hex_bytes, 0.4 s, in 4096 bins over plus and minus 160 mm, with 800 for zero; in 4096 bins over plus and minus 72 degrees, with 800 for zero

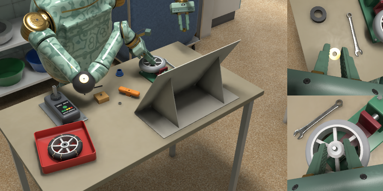R 29 904 1494, 63 77 8, 13 0 -99, 31. L 186 824 1658, 10 82 -57, -99 0 -17, 21. Camera 1799, -1 60 80, 100 1 0

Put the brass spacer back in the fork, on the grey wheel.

7F27FD8057FE80380096F800800800800800800FFF
